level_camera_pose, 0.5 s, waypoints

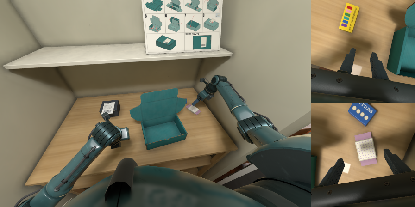R 308 502 562, -23 94 24, 78 2 63, 90. L -177 473 258, -13 90 42, 96 1 27, 34. Base. Head -14 43. Camera 608, 0 68 73, 100 0 0
R577625390477594524578502563090 L456618314487590542596501527034 B500500500 E500500

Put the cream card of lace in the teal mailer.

R575648395478594525577501564090 L455618314
